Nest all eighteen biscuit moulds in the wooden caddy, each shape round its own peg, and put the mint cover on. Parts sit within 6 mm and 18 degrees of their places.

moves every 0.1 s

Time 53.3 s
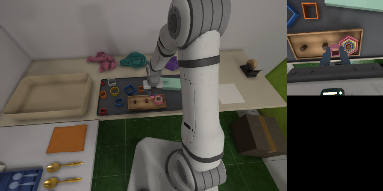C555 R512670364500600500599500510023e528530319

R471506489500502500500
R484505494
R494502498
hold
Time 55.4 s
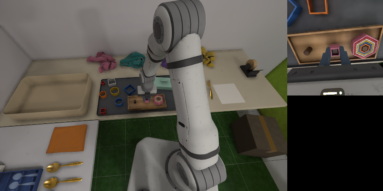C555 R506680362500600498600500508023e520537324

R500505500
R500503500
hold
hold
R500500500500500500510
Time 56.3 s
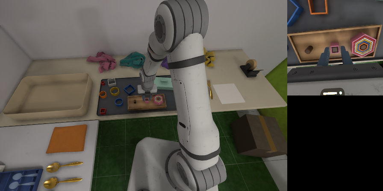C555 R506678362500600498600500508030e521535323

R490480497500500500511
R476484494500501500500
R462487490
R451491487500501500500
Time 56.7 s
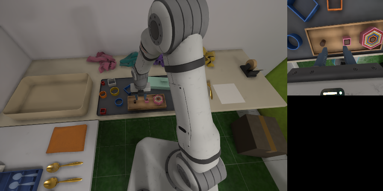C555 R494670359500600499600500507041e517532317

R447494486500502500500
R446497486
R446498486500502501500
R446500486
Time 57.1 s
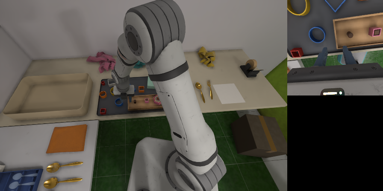C555 R471669353500600499600500504041e506533312

R446501486501502501500
R445503486
R446505486500501500500
R449508486500501500500
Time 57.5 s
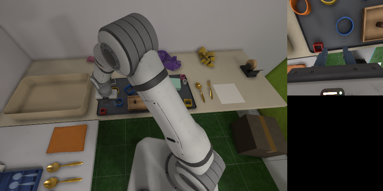C555 R448671347501600500600499502041e494538308

R454510488500502501500
R467512491
R480512495
R492508498
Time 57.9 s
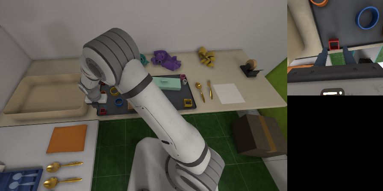C555 R436676343500600500600500501041e484544307

hold
hold
hold
R500505500
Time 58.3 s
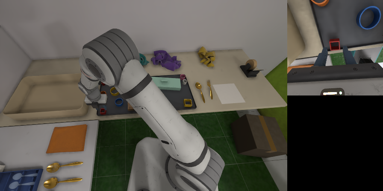C555 R436676344500600500600500501041e484545307

R500510500
R499516500
R499518500
R500517500501499500500
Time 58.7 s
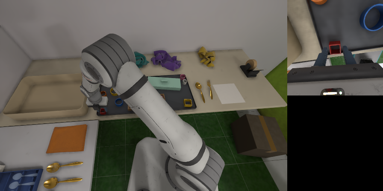C555 R436682343500600500600500501041e482549309

R500512500
R500506500500500500500
hold
hold
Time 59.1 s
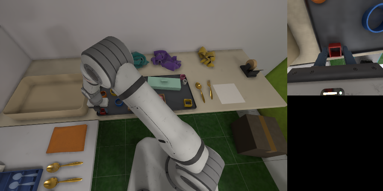C555 R436685344500600500600500501041e480551310

R500499500500500500479
hold
hold
hold
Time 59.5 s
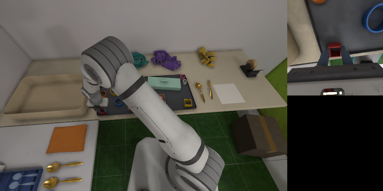C555 R436685344500600500600500501030e480551310

R501499500
R504492500
R509483502
R522477505500499500500
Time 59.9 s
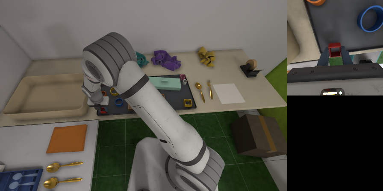C555 R438682344500600500600500502030e483548309

R536476509
R547479512500499500500
R551484513500498500500
R553488514
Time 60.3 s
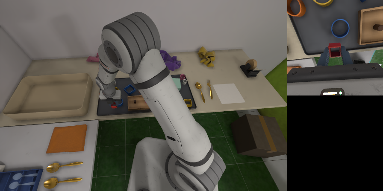C555 R458672349499600500600501504030e495538310

R554491514500499499500
R554494514500499499500
R555496514500498499500
R555497514500498499500
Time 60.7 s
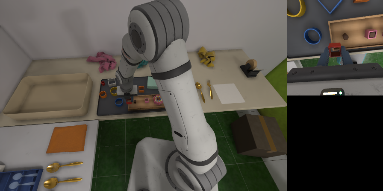C555 R481670355500600500600500506030e508533313

R554499514500498499500
R552501513
R547503513500499499500
R536504510
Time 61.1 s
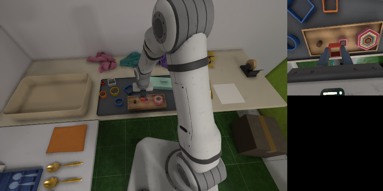C555 R502670361500600500600500508030e519531316

R523505506500499500500
R511504502
hold
R500500500
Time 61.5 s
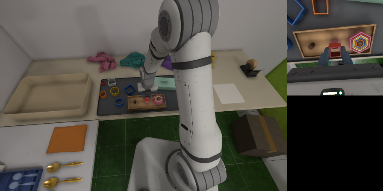C555 R506672362500600499600500509030e523531319

hold
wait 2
R500501500
R500503500
R500504500
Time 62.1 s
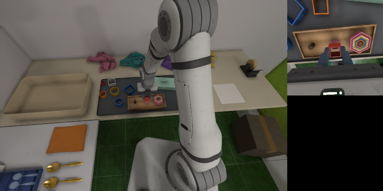C555 R506672362500600500600500509030e522532319

R500505500500500499500
R500505500
R500505500
R500505500
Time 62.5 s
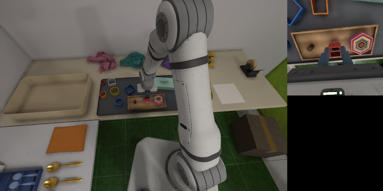C555 R506675362501600499600499509030e522533320

R500506500
R500506500
R500506500
R500505500
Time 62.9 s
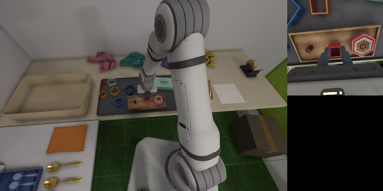C555 R506677362501600499600499509030e521535322

R500505500
R500506500
R500506499
R500506500
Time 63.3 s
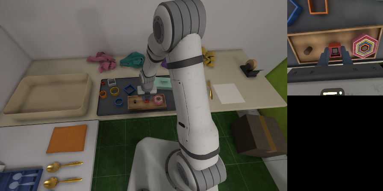C555 R506680362501600499600499509030e520536324

R500505500
R500504500
R500502500
hold
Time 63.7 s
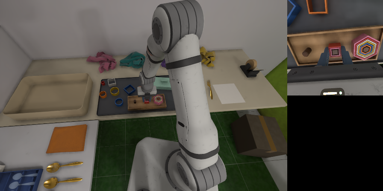C555 R506681362501600500600499509030e520537325

hold
R500500500500500500510
R500499500500500500507
R500492500
R500484502
R497480509
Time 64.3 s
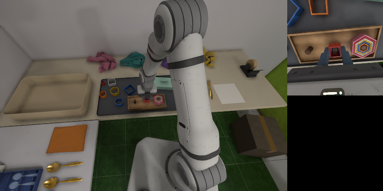C555 R506677363501600500600499509032e521535323

R493481519500501500518
R488485534500503500500
R485491543500504500500
R485498546500503500500
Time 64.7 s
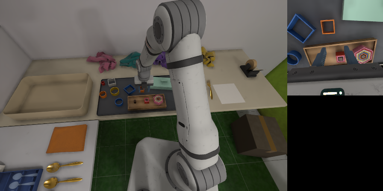C555 R501672377501600500600499505048e520537324

R486505542500502501500
R490509530501502501500
R494511517
R497507507
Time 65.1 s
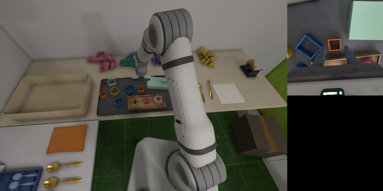C555 R497676388500600500600500503048e518544331

R499502502
hold
hold
R500505500
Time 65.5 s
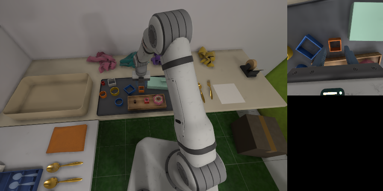C555 R497676389500600500600500503048e518545332

R500510500
R500516500
R500518500
R500517500
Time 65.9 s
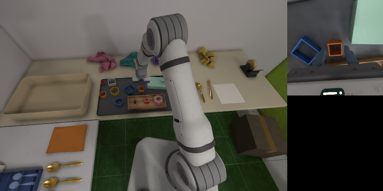C555 R497683389500600500600500503048e517548335

R500512500
R500506500
hold
hold
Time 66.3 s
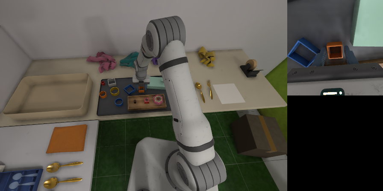C555 R497685389500600500600500503048e516551336

R500499499500500500479
hold
hold
R500500500
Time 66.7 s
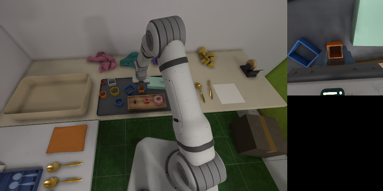C555 R497685389500600500600500503038e516550336

R500499500
R501492499
R502484496
R504475488
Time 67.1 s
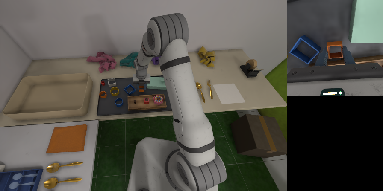C555 R497681387500600500600500503038e517548334

R507471478500499500500
R511473467499498500500
R514480459499497499500
R514490457500497499500
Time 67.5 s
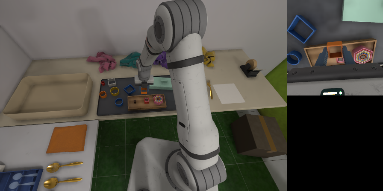C555 R501671376500600500600500505038e521536324

R513497460500497500500
R510502471499498500500
R506505482499499500500
R502505492
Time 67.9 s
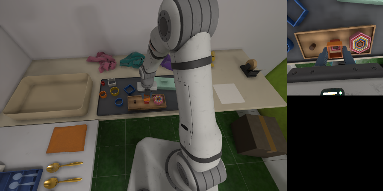C555 R506672362500600500600500508038e522531318

R501502497
hold
hold
hold
R500502500
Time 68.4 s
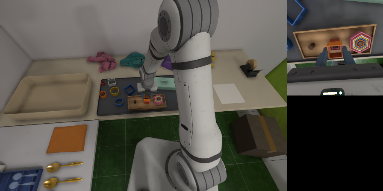C555 R506672362500600500600500508038e523531318

R500504500500499500500
R500505500
R500504500
R500504499
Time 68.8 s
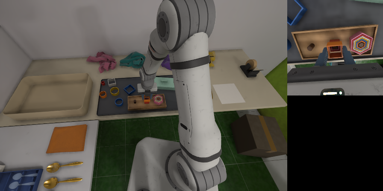C555 R506674362500600500600500509038e522532320

R500505500
R500506500
R500506500
R500506500
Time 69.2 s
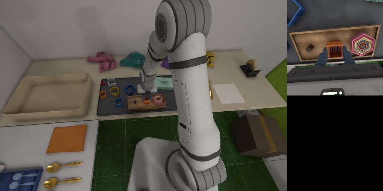C555 R506676362500600500600500509038e521534321

R500506500
R500505500
R500505500
R500505500
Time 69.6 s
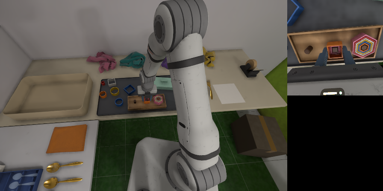C555 R506679362500600500600500509038e521535323

R500506500
R500506500
R500505500
R500503500
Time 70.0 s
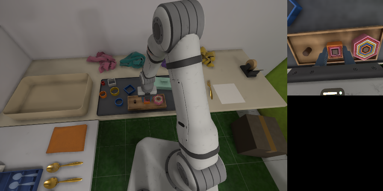C555 R506681362500600500600500509038e520537325

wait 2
R500500500500500500510
R500498500500500500507
R500491500
R501483500
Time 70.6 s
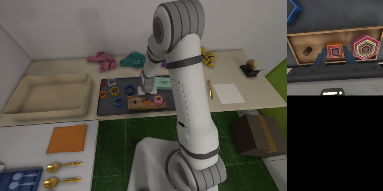C555 R506680362500600500600500509045e521536324

R504480499
R509481499500501500511
R522484499
R537487499500502500500
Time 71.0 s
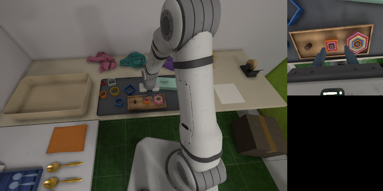C555 R509673362500600500600500509049e525531319

R548491498500503500500
R552494498500503500500
R554496498500502499500
R555498499500502499500
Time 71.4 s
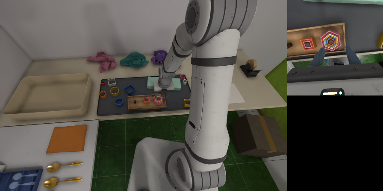C555 R532669361499600500600501505056e537528317

R555500499500503499500
R554501499500503499500
R554503498500503499500
R554505498500503500500
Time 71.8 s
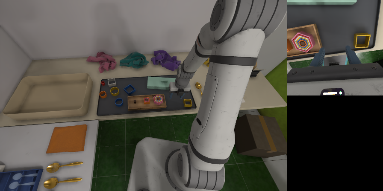C555 R554669361500600500600500500056e550528317

R552508499500503500500
R546510499500502499500
R533512500
R519512500500501499500
